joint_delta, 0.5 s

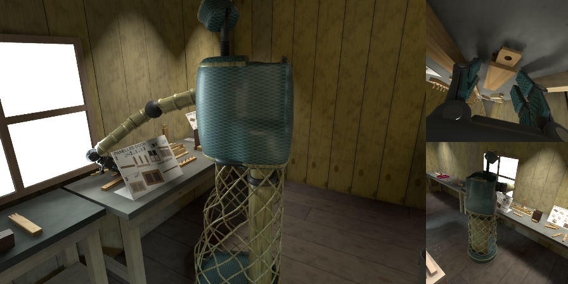R joints 77 11 59 47 83 97 -25, 853 -236 33, -30 -64 -71, 91 -42 0, 66. Torso joints 820. Base. Camera -145 1304 738, 19 -94 -29, -98 -19 -4

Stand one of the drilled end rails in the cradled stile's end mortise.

R501500500500500500500464 B500500500
